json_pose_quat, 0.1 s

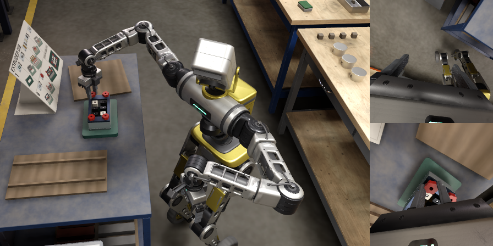R 278 -549 100, 0 0 -100, -96 -28 0, 30. L 360 241 181, 1 0 -100, -32 -95 -1, 110. Base. Camera 909 744 1320, -49 -51 -71, -76 65 6
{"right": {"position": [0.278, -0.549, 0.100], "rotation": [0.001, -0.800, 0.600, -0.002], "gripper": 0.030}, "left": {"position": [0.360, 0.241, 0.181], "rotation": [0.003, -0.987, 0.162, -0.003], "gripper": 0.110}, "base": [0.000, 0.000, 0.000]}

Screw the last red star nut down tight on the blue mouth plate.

{"right": {"position": [0.277, -0.549, 0.100], "rotation": [0.001, -0.615, 0.789, 0.000], "gripper": 0.000}, "left": {"position": [0.360, 0.241, 0.182]}}
